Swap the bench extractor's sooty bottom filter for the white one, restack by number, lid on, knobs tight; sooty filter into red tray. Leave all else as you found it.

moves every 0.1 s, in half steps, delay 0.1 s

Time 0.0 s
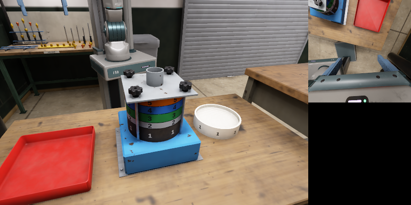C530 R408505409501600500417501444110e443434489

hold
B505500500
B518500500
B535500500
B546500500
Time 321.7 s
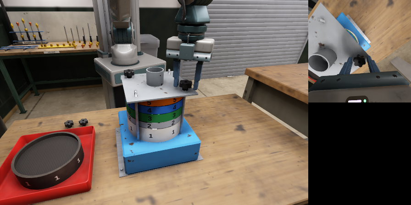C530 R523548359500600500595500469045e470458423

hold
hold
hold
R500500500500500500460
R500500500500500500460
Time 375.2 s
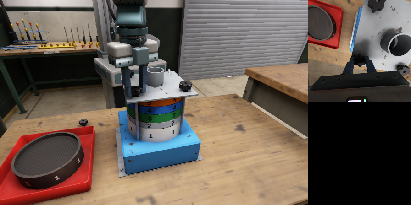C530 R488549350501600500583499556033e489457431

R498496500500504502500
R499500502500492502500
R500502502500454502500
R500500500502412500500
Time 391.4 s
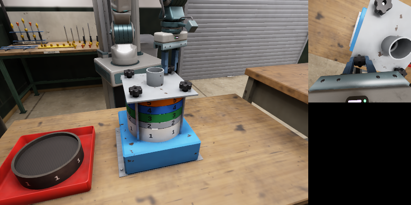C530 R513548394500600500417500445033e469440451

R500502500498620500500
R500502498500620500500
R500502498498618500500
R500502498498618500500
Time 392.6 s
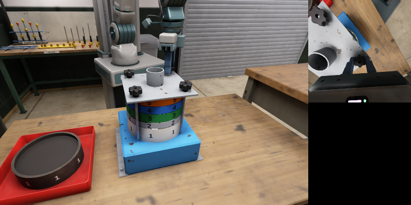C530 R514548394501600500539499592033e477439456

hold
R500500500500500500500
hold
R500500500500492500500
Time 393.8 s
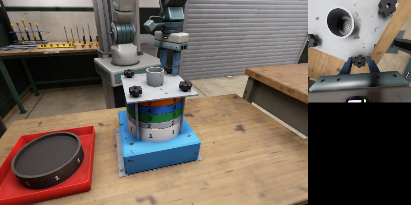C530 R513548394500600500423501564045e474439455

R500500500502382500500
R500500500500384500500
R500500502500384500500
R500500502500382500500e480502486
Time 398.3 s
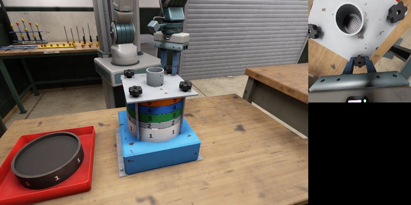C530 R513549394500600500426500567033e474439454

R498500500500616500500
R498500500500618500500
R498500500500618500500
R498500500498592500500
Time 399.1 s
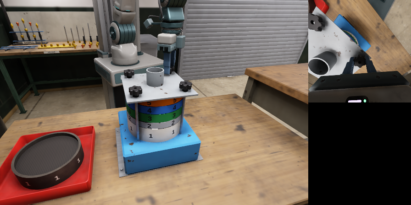C530 R513549394501600500544499590033e479439457

hold
R502500500498474500500
R502500500500428500500
R500500500500394500500
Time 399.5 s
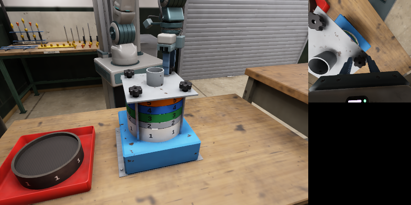C530 R513549394500600500537500593045e478439457

R500500500500382500500
R500500500500382500500
R500498500500382502500
R500500500500382502500
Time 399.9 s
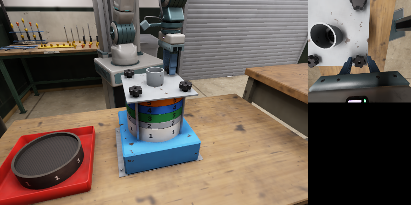C530 R513549394500600500457500590045e475439455

R500500500500382500500
R500500500502384500500
R498500500502384500500
R500500500500382500500
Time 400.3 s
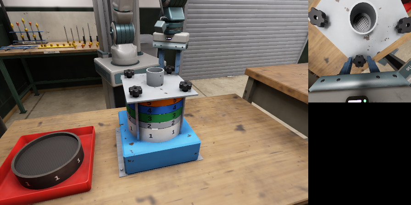C530 R513549394500600500403500526045e473439453

R500500500500382500500
R500500500500382500500e480502486
R500500498500382500500
R500500498500382500500
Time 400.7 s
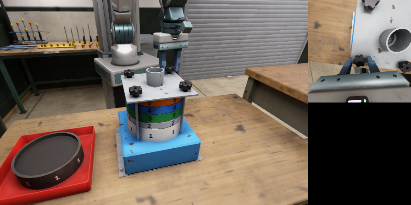C530 R513549394500600500412500452045e469440451

R500500500500382500500
R500500500500382500500
R500500500500384500500
R500500500500384500500
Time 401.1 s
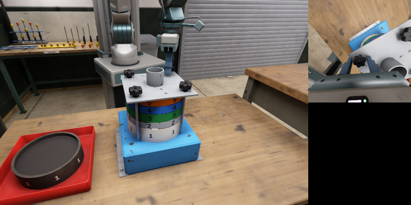C530 R513549394500600500492500400045e465440449

R500500500500382500500
R500500500500382500500
R500500500500382500500e472508480
R500500502500382500500
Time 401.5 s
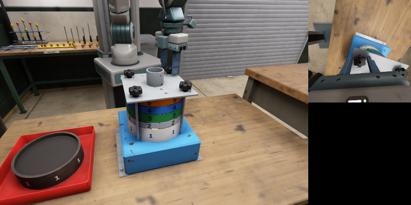C530 R513549394500600500571500429045e461441446

R500500500500382500500
R500500500500408500500
R500500500500456500500
hold
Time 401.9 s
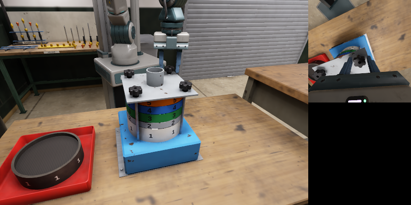C530 R513549394500600500600500502045e456443442

R500500500500500500500
hold
R500500500500500500460
R500500500500500500460
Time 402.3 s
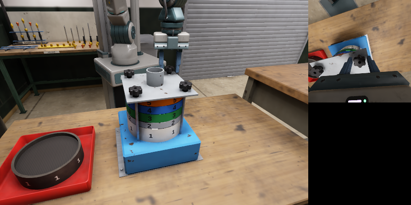C530 R513549394500600500600500507045e456443441

R500500500500500500460
R500500500500500500490
R500500500500526500490
R500500500500572500490
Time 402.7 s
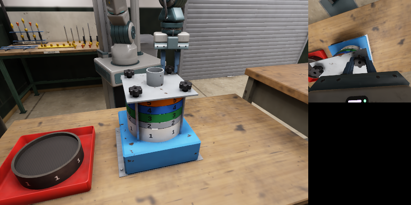C530 R513549394500600500600500505033e456443441

R500500500500606500500
R500500500500616500500
R498500500500618500500
R498500500500618500500
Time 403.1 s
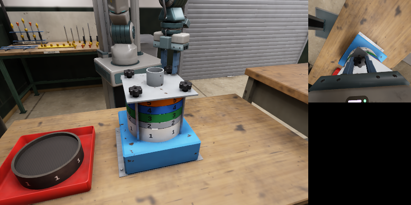C530 R513549394500600500583500444033e460442445

R498500500500618500500
R498500500500618500500
R498500500500618500500
R498500500500618500500
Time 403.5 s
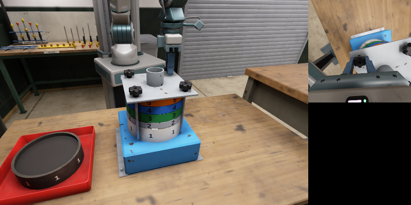C530 R513549394500600500499500400033e465440448

R498500500500618500500
R498500500500618500500e510498508
R498500500500618500500
R498500500500618500500
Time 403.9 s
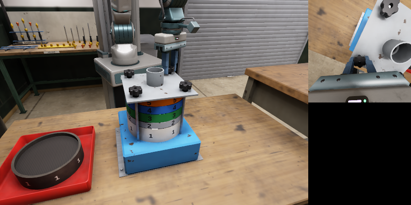C530 R513549394501600500423501437033e469440450

R498500500500618500500
R498500500500618500500
R498500500500618500500
R498500500500616500500
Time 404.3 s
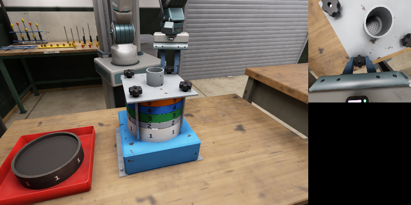C530 R513549394501600500402501519033e472439453

R498500500500616500500
R498500500500618500500
R498500500500618500500
R498500500500618500500
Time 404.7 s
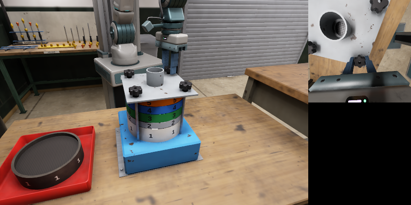C530 R513549394501600500451500587033e475439455

R498500500500618500500
R498500500500618500500e510500506
R498500500500592500500
R498500500500546500500
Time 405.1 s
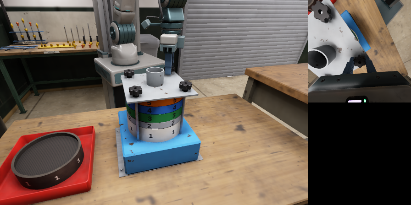C530 R513549394500600500533500594033e478439456

R498500500500512500512
hold
hold
hold
hold
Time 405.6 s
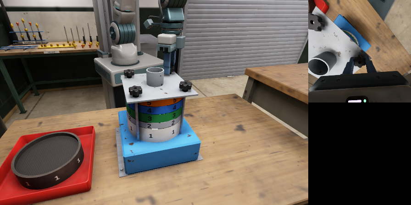C530 R513549394500600500544500590033e478439457

hold
R502498500500474500500
R502500500500428500500
R500500500500394500500
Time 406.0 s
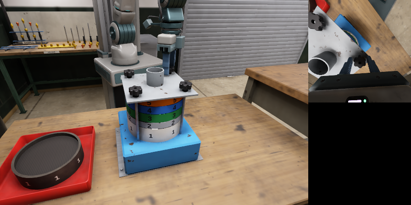C530 R513549394500600500537500593045e478439457

R500500500500382500500
R500500500500382500500
R500500500500382500500
R500500500500382500500
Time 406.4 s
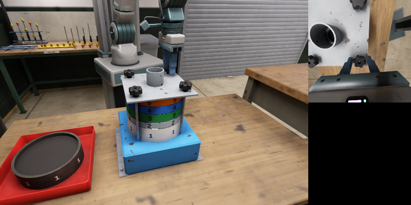C530 R513549394500600500468500595045e476439455

R500500500500382500500
R500500500500382502500
R500500500500382502500
R500500500500382500500
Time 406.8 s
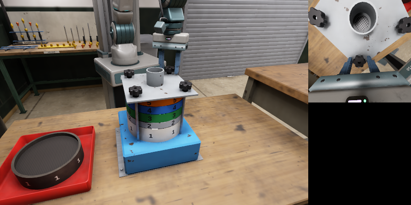C530 R513549394500600500403500525045e473439453

R500500500502382500500e478502487
R500500500502384500500
R500500500500384500500
R500500500500382500500
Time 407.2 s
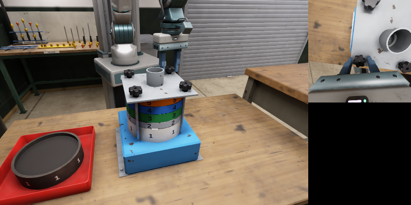C530 R513549394500600500418500443045e469440451

R500500500500382500500
R500500498500382500500
R500500500500382500500
R500500502500382500500
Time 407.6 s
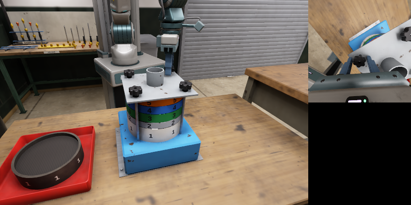C530 R513549394500600500492500400045e466440448

R500500500500382500500
R500500500500382500500e473506482
R500500500500384500500
R500500500500384500500
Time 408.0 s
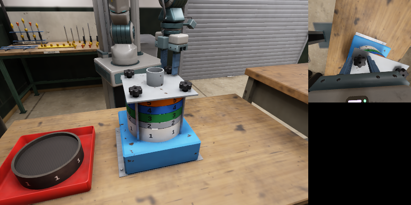C530 R513549394500600500571500430045e461441445

R500500500500382500500
R500500500500408500500
R500500500500454500500
hold
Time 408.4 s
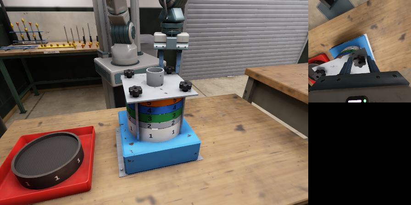C530 R513549394500600500600500502045e456443442

R500500500
hold
hold
R500500500500500500460
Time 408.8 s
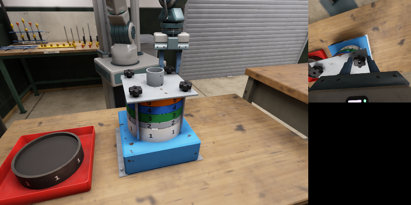C530 R513549394500600500600500508045e456443441

R500500500500500500460
R500500500500500500461
hold
R500500500500508500500
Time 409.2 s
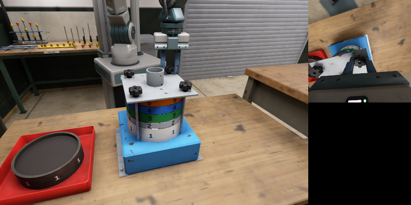C530 R513549394500600500600500508033e456443441

R500500500500550500500
R500500500500594500500
R500500500500614500500
R500500500500616500500
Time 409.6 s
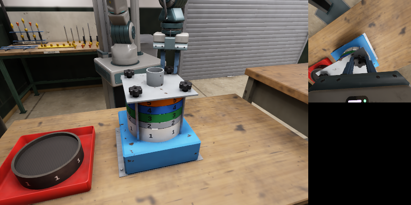C530 R513549394500600500596500473033e458442443

R498500500500618500500
R498500500500618500500
R498500500500618500500
R498500500500618500500
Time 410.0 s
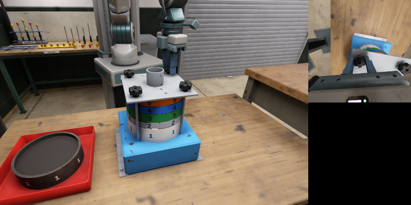C530 R513549394500600500541500409033e464441447

R498500500498618500500
R498500500498618500500
R498500500498618500500
R498500500498618500500
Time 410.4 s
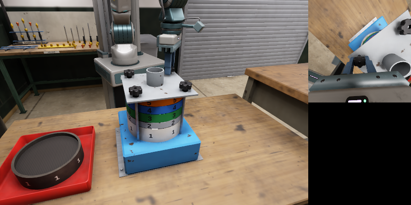C530 R513549394500600500467501406033e468440450

R498500500498618500500e510498508
R498500500498618500500
R498500500500616500500
R498500500500616500500
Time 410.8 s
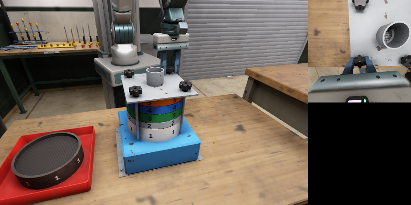C530 R513549394501600500403501475033e470440451

R498500500500618502500
R498500500500618502500
R498500500500618502500
R498500500500618502500
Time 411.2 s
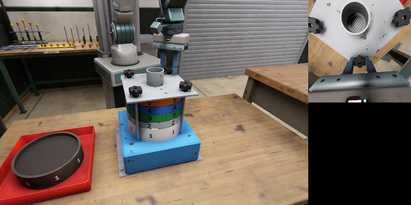C530 R513549394501600500419500558033e474439454

R498500500500618500500
R498500500500618500500
R498500500500618500500
R498500500500610500500
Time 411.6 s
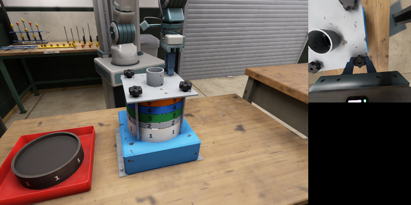C530 R513549394501600500492500600033e477439456

R498500500500570500500
R498500500500526500512
hold
R500498500
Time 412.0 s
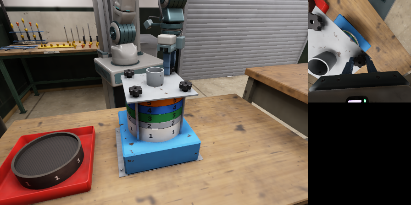C530 R513549394500600500544500590045e479439457

hold
R500500500500492500500
R500500500500454500500
R500500500500412500500e483500490
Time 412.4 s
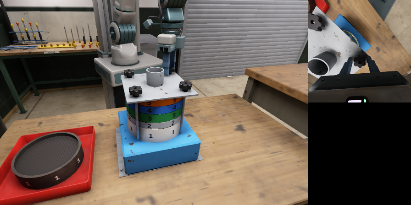C530 R513549394500600500542500591045e479439457

R500500500500390500500
R500500500500386500500
R502500500500386502500
R500500500500388502500
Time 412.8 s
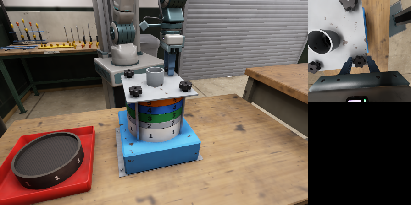C530 R513549394500600500470500595045e476439455

R500500500500388500500
R500500500502388500500
R500500500502386500500
R500500500500386500500
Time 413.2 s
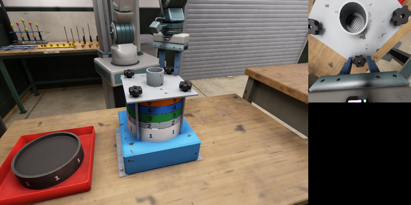C530 R513549394500600500409500542045e473439453

R498500500500388500500
R500500500500388500500
R500500500500388500500
R500500500500386500500
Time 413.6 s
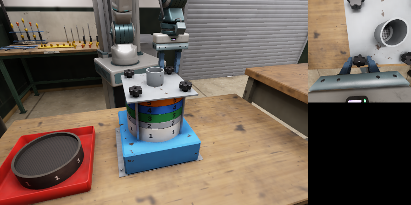C530 R513549394500600500408500461045e470440452

R500500500500386500500e480504486
R500500500500388500500
R500500500500388500500
R500500500500388500500
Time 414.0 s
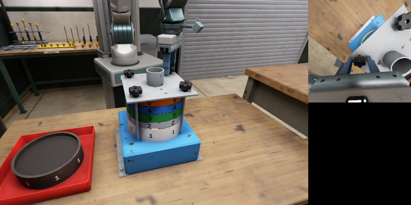C530 R513549394500600500468500405045e467440449

R500500500500388500500
R500500500500394500500
R500500500500432500500
hold
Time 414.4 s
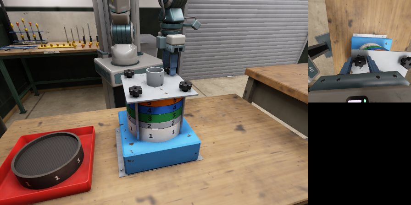C530 R513549394500600500547500412045e463441447

hold
hold
R500500500500500500460
R500500500500500500460
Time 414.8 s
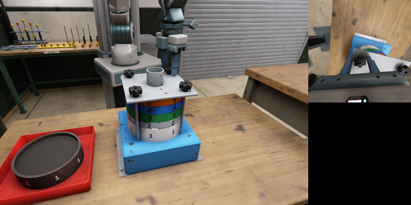C530 R513549394500600500556500417045e463441446

R500500500500500500461
hold
R498500500500524500500
R498500500500568500500
